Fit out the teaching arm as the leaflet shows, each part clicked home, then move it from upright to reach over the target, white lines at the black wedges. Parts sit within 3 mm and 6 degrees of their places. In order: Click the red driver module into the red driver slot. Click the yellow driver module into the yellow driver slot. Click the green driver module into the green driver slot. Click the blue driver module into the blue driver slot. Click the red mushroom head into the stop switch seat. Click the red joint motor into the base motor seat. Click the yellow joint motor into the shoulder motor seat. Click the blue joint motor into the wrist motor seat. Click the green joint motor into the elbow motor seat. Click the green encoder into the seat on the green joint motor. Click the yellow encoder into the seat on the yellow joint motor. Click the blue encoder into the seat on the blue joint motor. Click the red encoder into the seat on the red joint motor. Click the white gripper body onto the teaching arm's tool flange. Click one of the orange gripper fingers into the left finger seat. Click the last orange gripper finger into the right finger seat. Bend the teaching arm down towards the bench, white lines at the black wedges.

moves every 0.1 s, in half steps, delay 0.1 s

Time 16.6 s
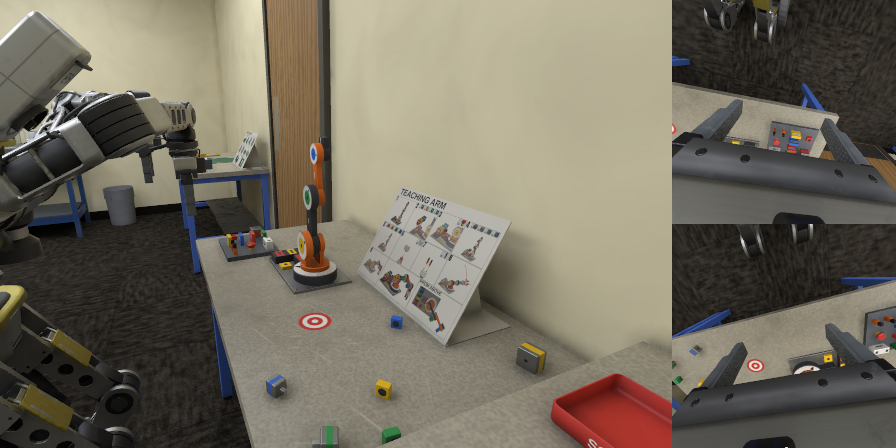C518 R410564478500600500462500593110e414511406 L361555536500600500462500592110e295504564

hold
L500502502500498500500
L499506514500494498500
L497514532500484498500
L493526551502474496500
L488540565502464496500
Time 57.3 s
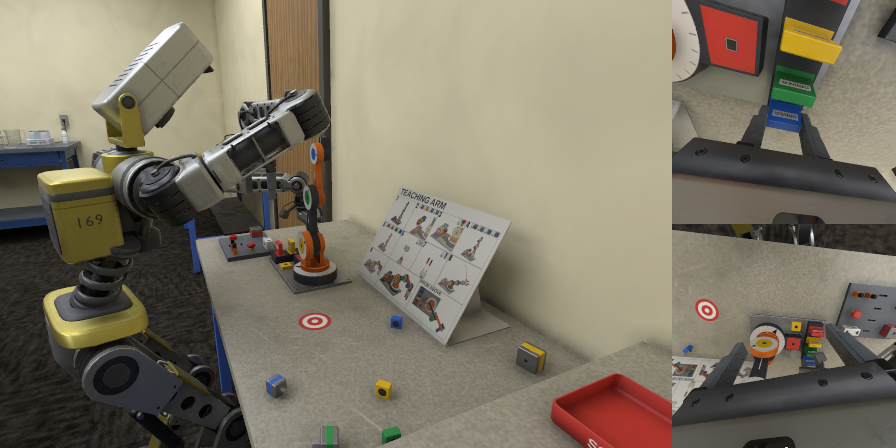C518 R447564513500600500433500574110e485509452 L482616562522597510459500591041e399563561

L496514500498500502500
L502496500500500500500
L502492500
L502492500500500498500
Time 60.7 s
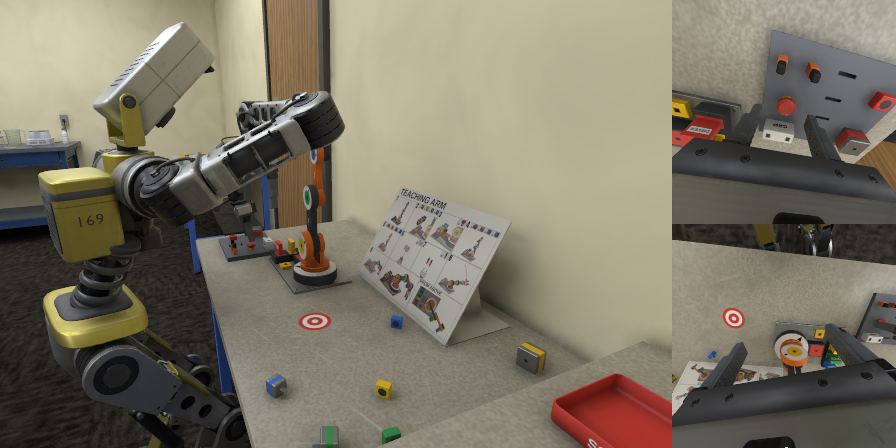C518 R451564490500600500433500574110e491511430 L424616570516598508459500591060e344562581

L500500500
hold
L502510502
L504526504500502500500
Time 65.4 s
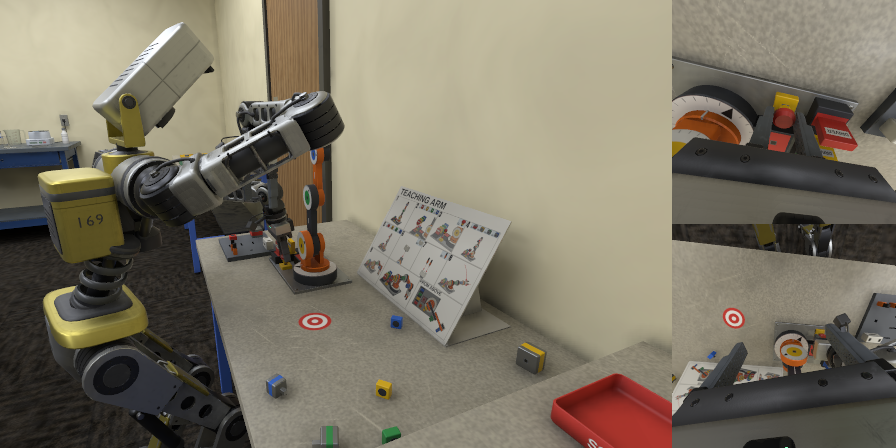C518 R451564490500600500433500574110e491511430 L460620534516598507459500591028e389569567

L498520500
L496522500
L496524500500500502500
L496522500500500504500
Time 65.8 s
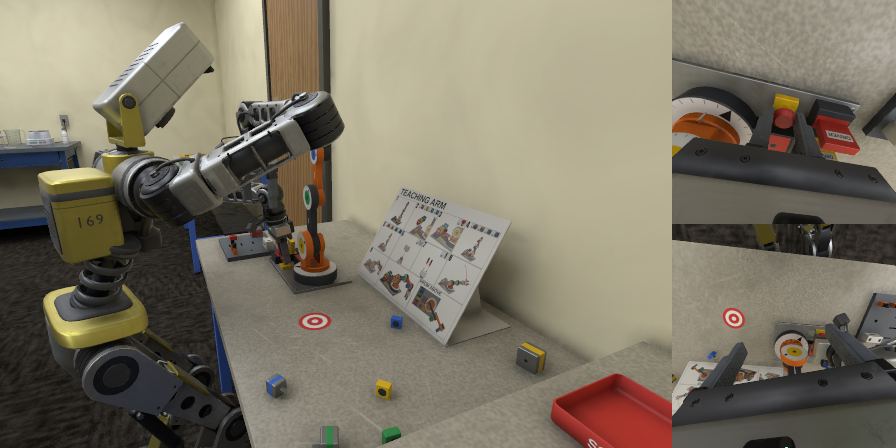C518 R451564490500600500433500574110e491511430 L460621534516598507459500591028e389570566

L494524501
L492528499498498504500
L492530499
L492532499499500506500
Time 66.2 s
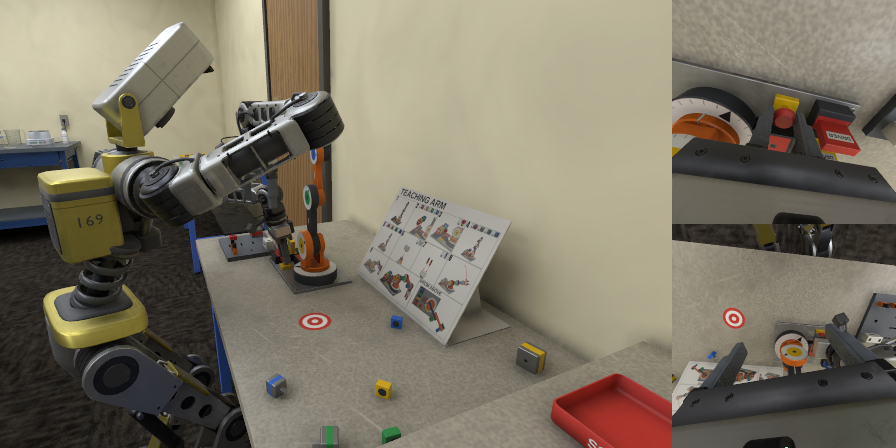C518 R451564490500600500433500574110e491511430 L460621534516598508459500591028e389570566

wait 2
L496514500498500502500
L502498500500500500500
L502494500
hold
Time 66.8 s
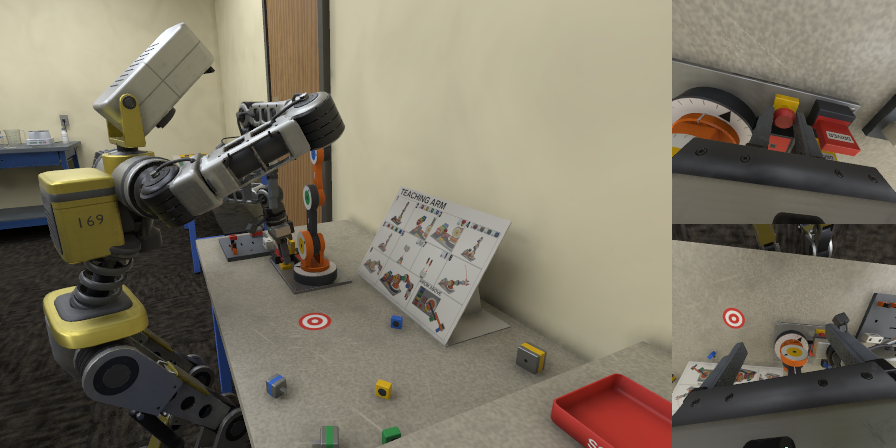C518 R451564491500600500433500574110e491511430 L460621534516598508459499591028e389570566

L502494500500500498500
hold
L500500500500500500500
hold
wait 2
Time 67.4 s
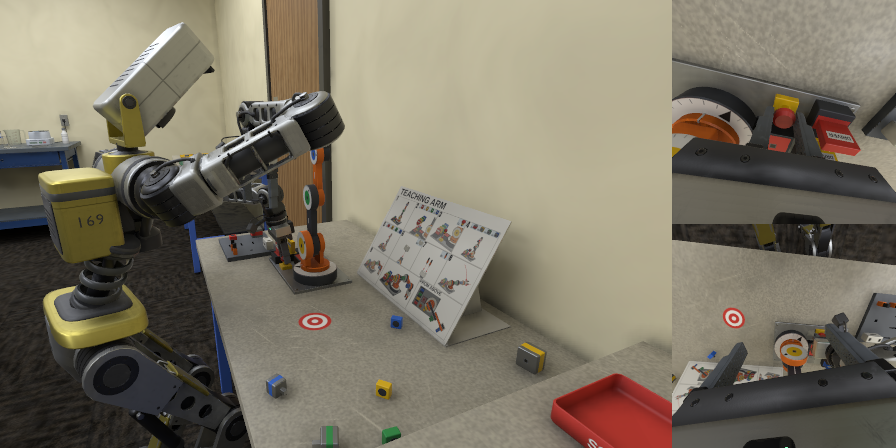C518 R451564491500600500433500574110e491511430 L460621534516598507459500591028e389570566

L500500500500500500520
hold
hold
hold
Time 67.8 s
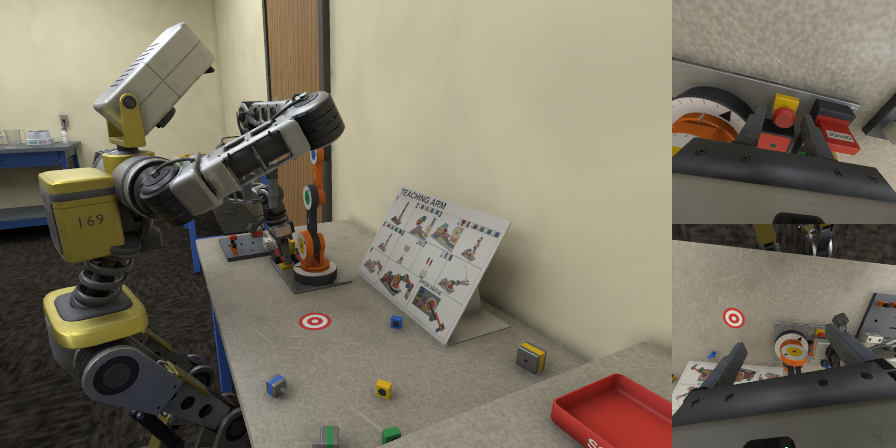C518 R451564490500600500433500574110e491511430 L460621534516598507459500591048e389569566

L498500500
L492478499500500498500
L482450498
L459432496
L435426496
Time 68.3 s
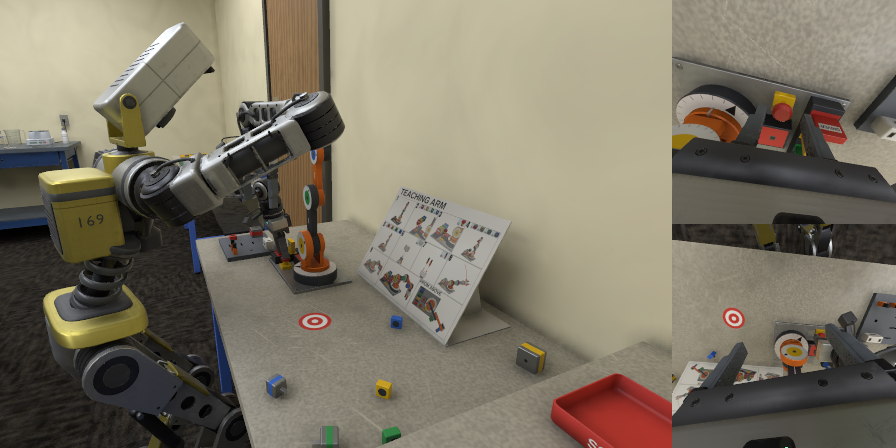C518 R451564490500600500433500574110e491511430 L455612533517598507459500591048e387566569

L422422504
L419422510
L434434525
L456450541500500502500
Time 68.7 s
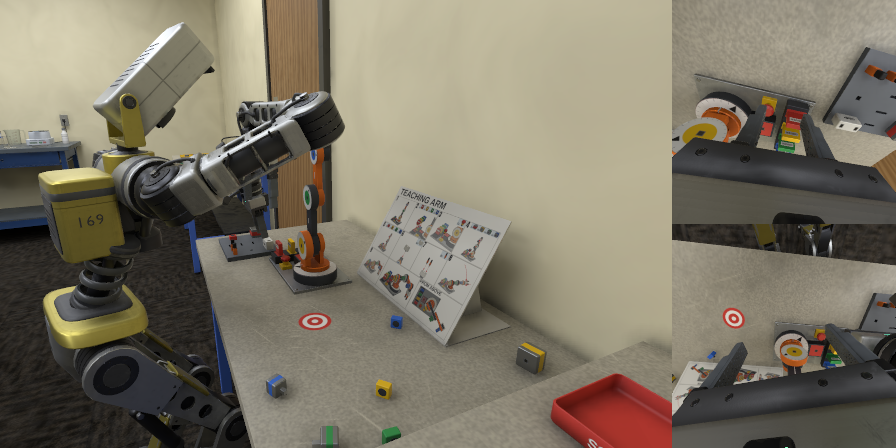C518 R451564490500600500433500574110e491511430 L440596536517598507459500591048e376559577

L477472534
L491490515
hold
hold
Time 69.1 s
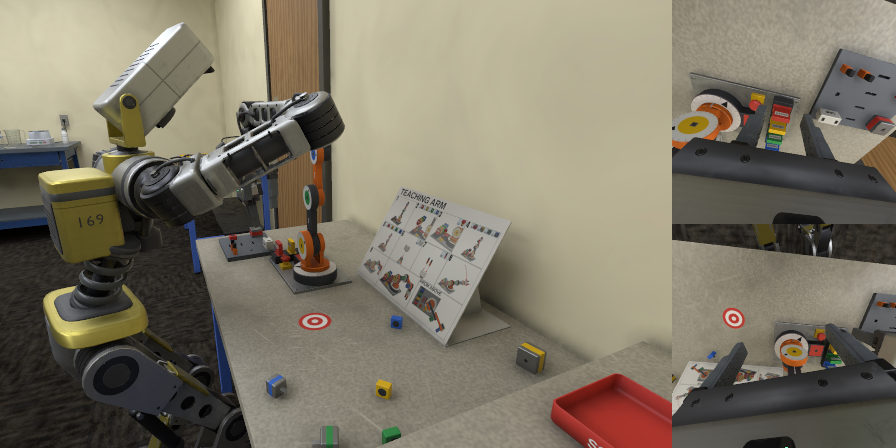C518 R451564490500600500433500574110e491511430 L437592540516598507459500591048e372557578

hold
B500500502
B500500505
hold
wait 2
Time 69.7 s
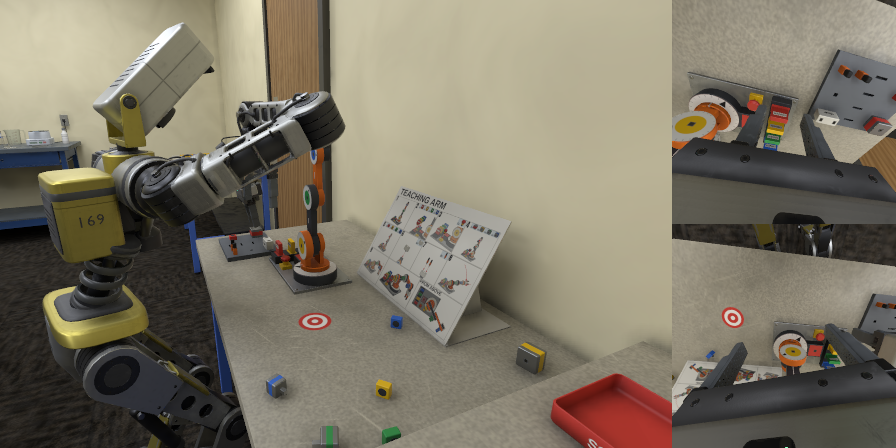C518 R451564491500600500432500574110e491511431 L436592541516598508458500591048e371557578

R500502500 L500502500
R500510500e500510500 L500510500e500510500
R500524500e500524500 L500524500e500524500
R500538500e500538500 L500538500e500538500
R500548500e502546500 L500548500e498546500
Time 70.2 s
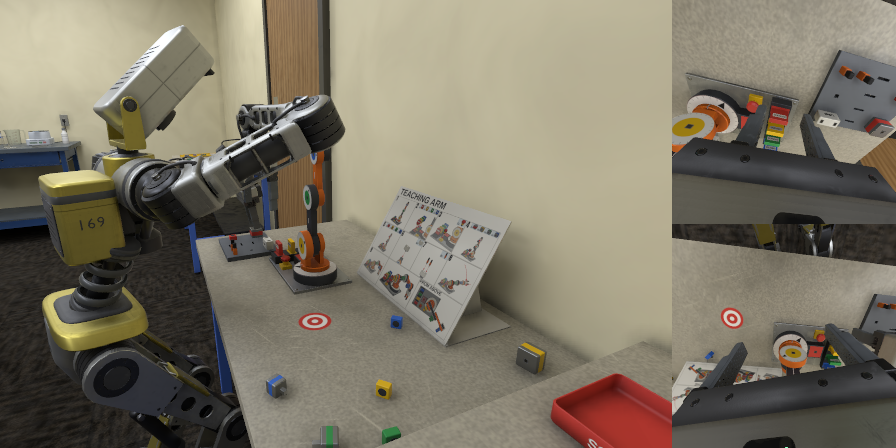C518 R451567491500600500432500574110e491515431 L436596541516598508458500591048e371561578

R500552500e502546502 L500552500e498548500
R500546500e500542500 L500546500e498542500
R500542500e500542500 L500544500e500542500
R500540500e500542500 L500540500e500542500
